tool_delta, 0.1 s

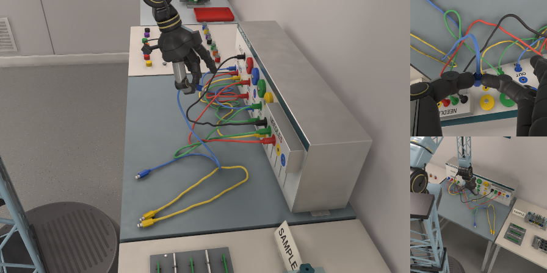R -14 506 873, 35 94 -3, 24 -6 97, 9, tips 0 -18 158, 30 94 176, 0 14 161, -30 94 177. Camera 1566, 2 62 79, 100 -3 0

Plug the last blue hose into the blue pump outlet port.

R489548513499487462491t500524484i500500500m500463470r500500500
